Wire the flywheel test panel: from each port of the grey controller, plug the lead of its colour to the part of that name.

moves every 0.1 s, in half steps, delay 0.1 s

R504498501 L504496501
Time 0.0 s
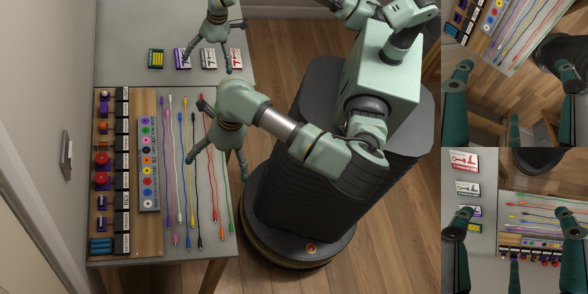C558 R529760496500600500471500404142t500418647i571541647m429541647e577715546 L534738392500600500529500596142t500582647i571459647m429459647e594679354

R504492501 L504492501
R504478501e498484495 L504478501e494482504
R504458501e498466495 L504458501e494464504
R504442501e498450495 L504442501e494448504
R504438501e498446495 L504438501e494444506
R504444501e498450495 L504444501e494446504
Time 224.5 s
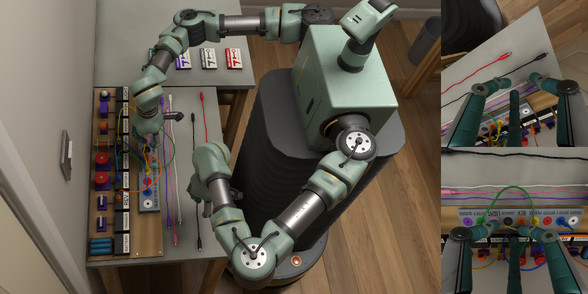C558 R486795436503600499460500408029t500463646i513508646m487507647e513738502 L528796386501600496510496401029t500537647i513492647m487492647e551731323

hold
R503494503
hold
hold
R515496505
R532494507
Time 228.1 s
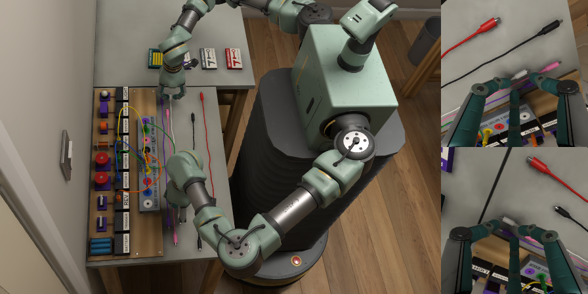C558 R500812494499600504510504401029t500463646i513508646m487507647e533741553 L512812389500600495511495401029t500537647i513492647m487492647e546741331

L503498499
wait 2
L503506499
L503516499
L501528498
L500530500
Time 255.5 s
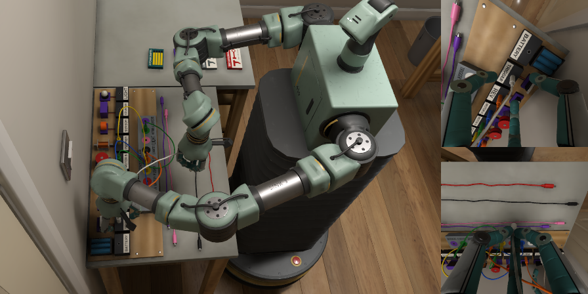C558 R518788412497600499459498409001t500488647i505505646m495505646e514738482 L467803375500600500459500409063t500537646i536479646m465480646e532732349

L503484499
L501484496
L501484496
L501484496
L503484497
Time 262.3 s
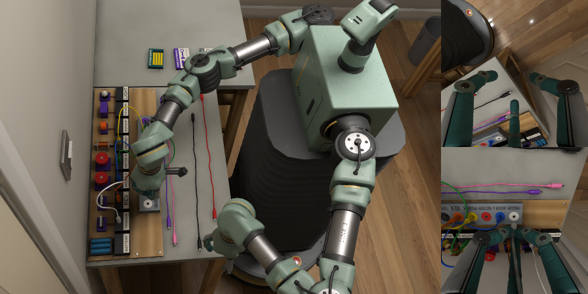C558 R488796392496600499459497409001t500488647i505505646m495505646e522736457 L544802350501600496509495401062t500537647i535480649m465480649e589729302

Li494503500m506503500
Li494503500m506503500
Li494503500m506504500
Li494504499m506504499
Li494504499m506504499
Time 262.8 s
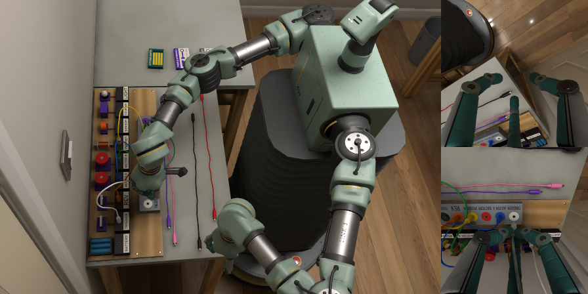C558 R488796392496600499459497409001t500488647i505505646m495505646e522736457 L544802350501600496509495401049t500537647i526485649m474485649e589729302

R503498503 Li494504499m506504499
R503508503 Li494503499m506503499
R503518503 Li494503499m506503499
R503530503 Li494503499m506503499
R503536503
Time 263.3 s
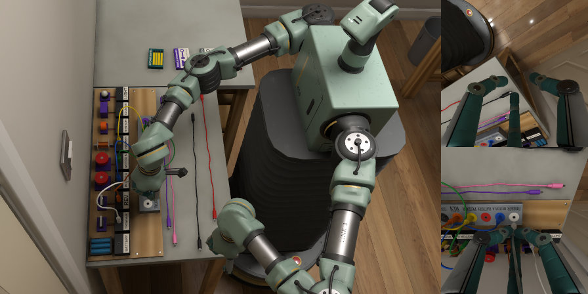C558 R488799392496600498459497409001t500488647i505505646m495505646e523738456 L544802350501600496509495401034t500537647i516491647m484491648e589729302

R503534503 Li497502499m503502499
R503526503
R503518503
R501514503
R501514503
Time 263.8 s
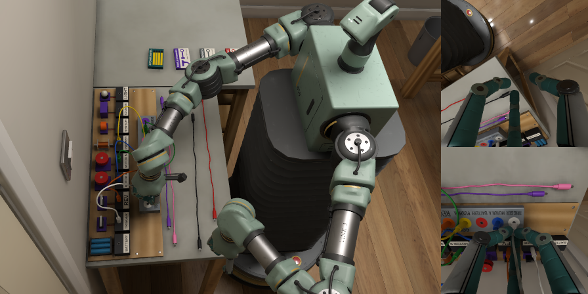C558 R488805392496600499459497409001t500488647i505505646m495505646e524741455 L544802350501600496509495401029t500537647i513492647m486492647e589729302

R499516502
R501518503
R501522503
R501524503
R501524503
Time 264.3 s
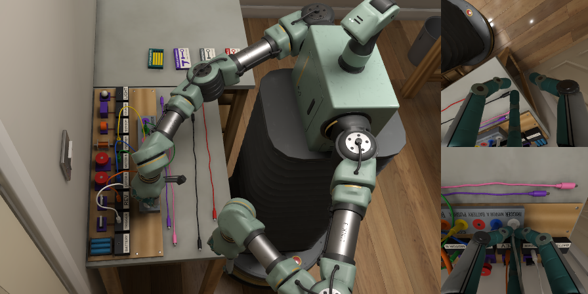C558 R488808392496600498459497409001t500489647i505505646m495505646e525743454 L544802350501600495509495401029t500537647i513492647m486492647e589729302

hold
R503512503
R503506503
R503502503
R503500503
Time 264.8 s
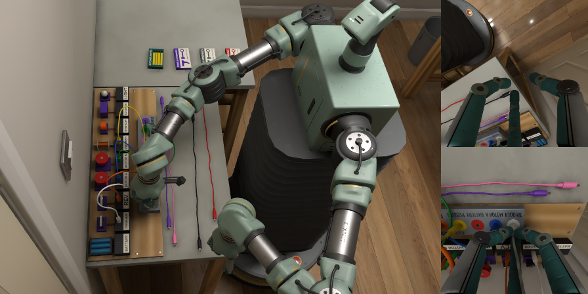C558 R487808392496600499459497409001t500489647i505505646m496505646e525743453 L544802350501600496509495401029t500537647i513492647m486492647e589729302

hold
hold
Rt500501498i499499498m501499498
Rt500496499i504502500m496502500
Rt500495499
Rt500495499i504502500m496502500
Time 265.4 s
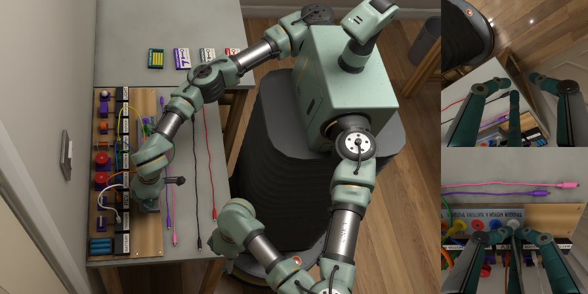C558 R487809392496600499459497409007t500486646i507506645m493507645e525743454 L544802350501600496509495401029t500537647i513492647m486492647e589729302

Rt500495499i504502500m496502500
Rt500495499i504502500m496502500
Rt500493500i503501501m497501501
Rt500491501i502500501m498500501
Rt500491501m498499501
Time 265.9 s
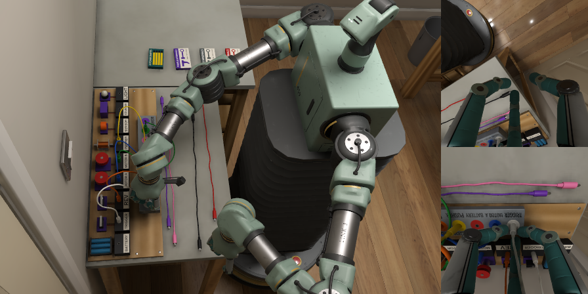C558 R487809392496600499459497409020t500476645i512509646m488509646e525743454 L544802350501600496509495401029t500537647i513492647m486492647e589729302

Rt500490501
Rt500490501i501499500
hold
hold
hold
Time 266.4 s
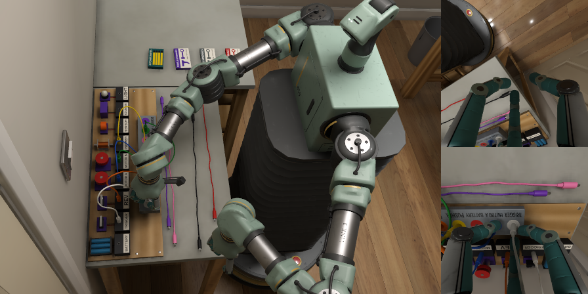C558 R487809392496600499459497409029t500463647i513507646m487508647e525743454 L544802350501600496509495401029t500537647i513492647m486492647e589729302

R504492506
R506488508
R506486508
R506486508
R505484510
R505484510
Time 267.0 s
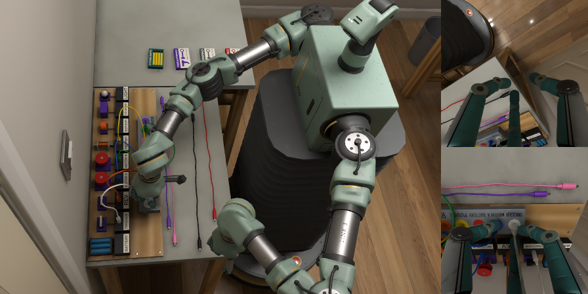C558 R488807392496600498459497409029t500463647i513507646m487508647e524742456 L544802350501600496509495401029t500537647i513492647m486492647e589729302

R506484508
R506486508501500498500
R504486508
R504486508
R506484508
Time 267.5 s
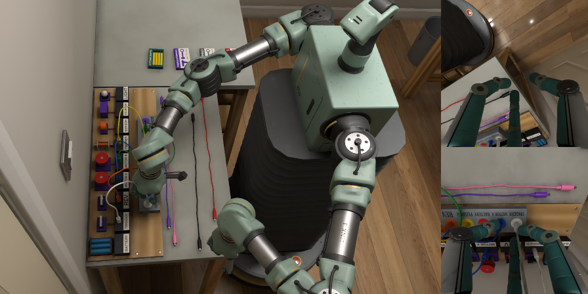C558 R488804394497600499459498409029t500463647i513507646m487508647e523741458 L544802350501600496509495401029t500537647i513492647m486492647e589729302

R505484510
R505484510
R506484508
R506486506
R506486508
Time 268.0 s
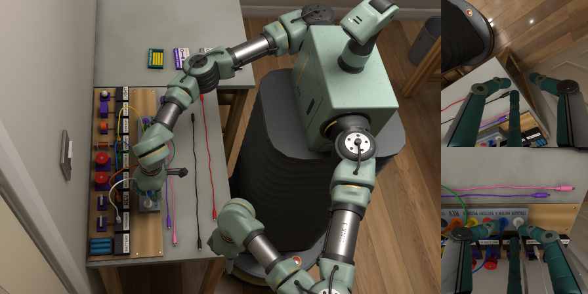C558 R489801395497600499459498409029t500463647i513507646m487508647e521739460 L544802350501600496509495401029t500537647i513492647m486492647e589729302

R506486508
R503484510
R504484508501498498500
R506484508
R506486508
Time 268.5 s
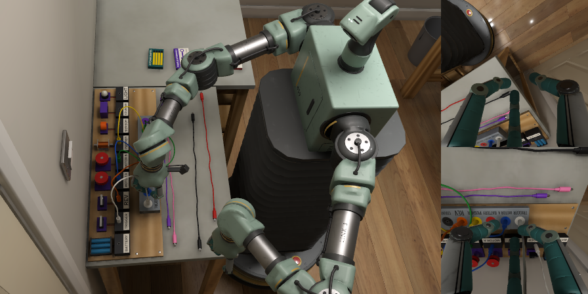C558 R489799396497600499460498409029t500463647i513507646m487508647e520738462 L544802350501600496509495401029t500537647i513492647m486492647e589729302

R506486508
R506486508
R506484508
R506484508
R504486508
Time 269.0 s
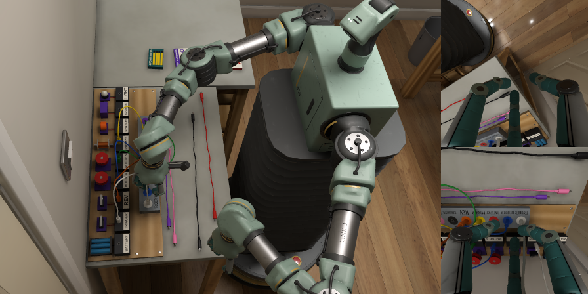C558 R490796397498600499460498408029t500463647i513507646m487508647e519736464 L544802350501600496509495401029t500537647i513492647m486492647e589729302

R504486508
R506486508
hold
hold
hold
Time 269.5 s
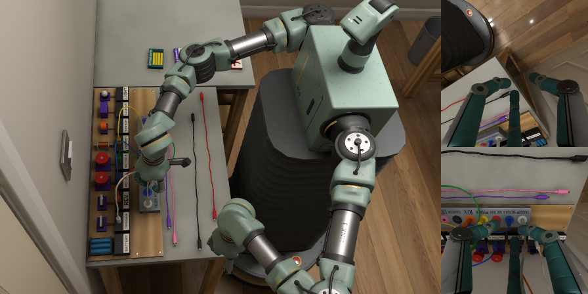C558 R491794399498600499460498408029t500463647i513507646m487508647e518735465 L544802350501600496509495401029t500537647i513492647m486492647e589729302

R501496503
hold
R505496504
R516494503
R532492507
R558490509
R584486514e493516525
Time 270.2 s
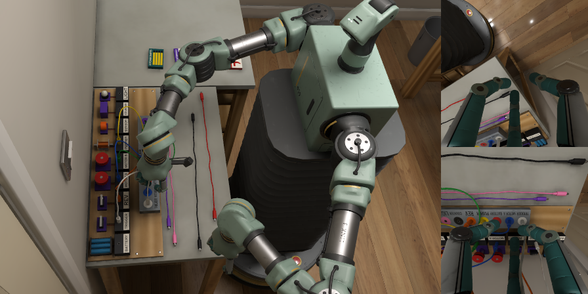C558 R494793399498600499460498408029t500463647i513507646m487508647e517736467 L544802350501600496509495401029t500537647i513492647m486492647e589729302

R605484519
R609484527 L501498503
R598492548501496498500
R575500570503490499500 L499498508
R549510597503486499500 L498500525499500497500
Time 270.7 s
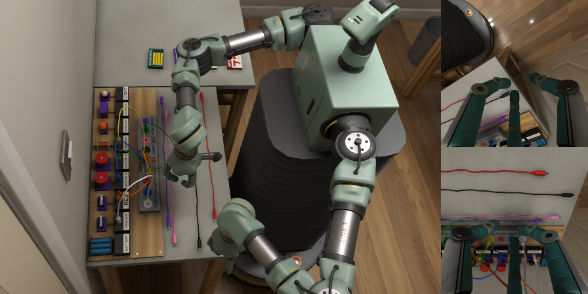C558 R516791407497600499462498408029t500463647i513507646m487508647e515739477 L544802350501600496509496401029t500537647i513492647m486492647e589729302

R531518614503482497500 L496504547499500496500
R518524627503482497500 L493510576500502494500
R515524630503480497500 L490514598
R515524630503480497500 L488518614501504496500e389532557
R515524630503480497500 L488520621500504500500e386534567
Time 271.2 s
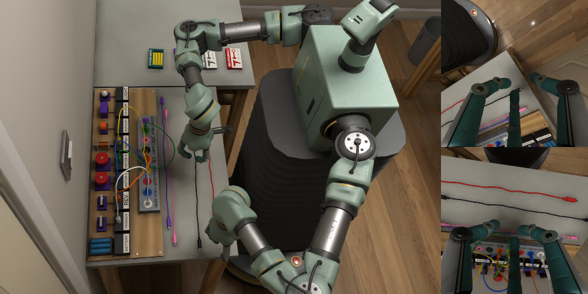C558 R521796430498600501474500403029t500463647i513507646m487508647e514743502 L542805364504600495508495400029t500537647i513492647m486492647e572734309

R515526630503480497500 L490522621499504502500e389538576
R515524630503480497500 L491522618501504504500e403544581
R515524630503480497500 L493526599501502504500e425544571
R515524628503480497500 L496530575501502504500e446538560
R515524628503480497500 L497530546501502504500
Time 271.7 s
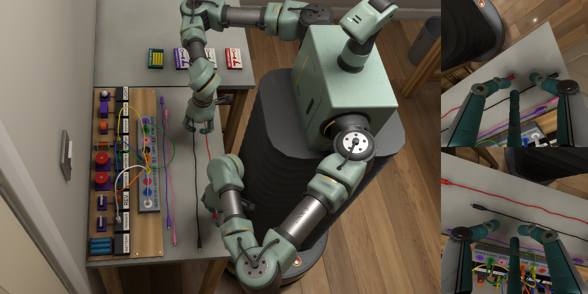C558 R524802462500600503491503400029t500463647i513507646m487508647e521744530 L539811390502600495506495400029t500537647i513492647m486492647e552743325

R515524628503480497500 L499524521
R515524628503482499500 L500514506
R515526623503482499500
R512532606502484501500 L502500501
R511536586502486501500 L502498501
